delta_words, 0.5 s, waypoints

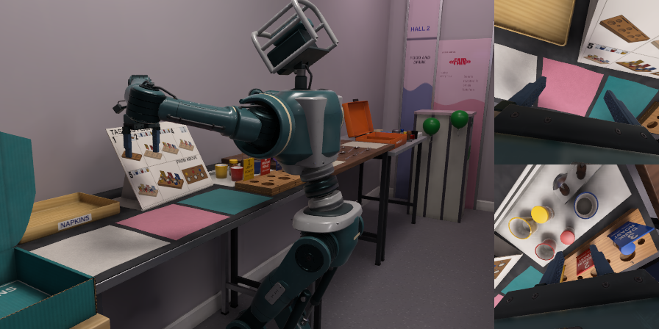R 38 267 1856, 0 100 0, 88 0 48, 49. L -332 220 1348, 0 100 0, 52 0 86, 110. Base. Camera 1263, 0 19 98, 100 0 0

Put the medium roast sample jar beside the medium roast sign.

R left 24 down 45 near 3 ccw 1 L right 0 B500500500
